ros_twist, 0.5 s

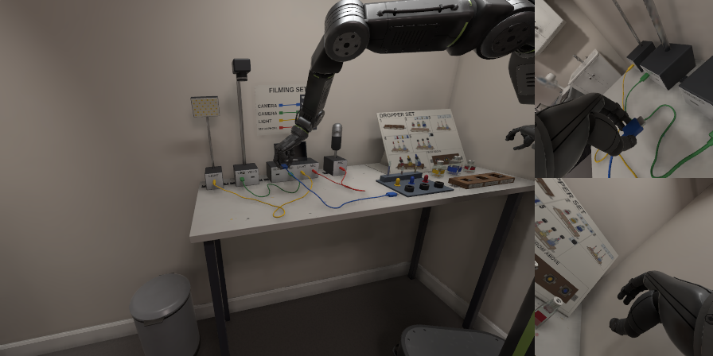R 462 -213 966, 72 -5 -69, 69 11 71, 30, tips 12 18 104, 20 61 105, 5 61 105, -8 33 56, -18 33 50. L 258 675 930, 0 -1 -100, 33 -94 1, 16, tips 13 -25 104, 20 -53 105, 5 -53 105, -9 -36 47, -18 -35 43. Base. Camera -534 620 1164, 93 14 -33, 14 -99 -4

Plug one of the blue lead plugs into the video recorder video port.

right_twist: {linear: {x: 0.000, y: 0.000, z: 0.000}, angular: {x: 0.00, y: 0.00, z: 0.00}}
right_gripper: {position: 0.030}
right_thumb: {thumb_x: 0.000, thumb_y: 0.000, thumb_z: 0.000}
right_index: {index_x: 0.000, index_y: 0.000, index_z: 0.000}
right_middle: {middle_x: 0.000, middle_y: 0.000, middle_z: 0.000}
right_ring: {ring_x: 0.000, ring_y: 0.000, ring_z: 0.000}
right_little: {little_x: 0.000, little_y: 0.000, little_z: 0.000}
left_twist: {linear: {x: 0.001, y: 0.002, z: -0.040}, angular: {x: 0.00, y: 0.00, z: 0.00}}
left_gripper: {position: 0.001}
left_thumb: {thumb_x: 0.000, thumb_y: 0.000, thumb_z: 0.000}
left_index: {index_x: 0.000, index_y: 0.000, index_z: 0.000}
left_middle: {middle_x: 0.000, middle_y: 0.000, middle_z: 0.000}
left_ring: {ring_x: 0.000, ring_y: 0.000, ring_z: 0.000}
left_little: {little_x: 0.000, little_y: 0.000, little_z: 0.000}
cmd_vel: {linear: {x: 0.000, y: 0.000}, angular: {z: 0.000}}
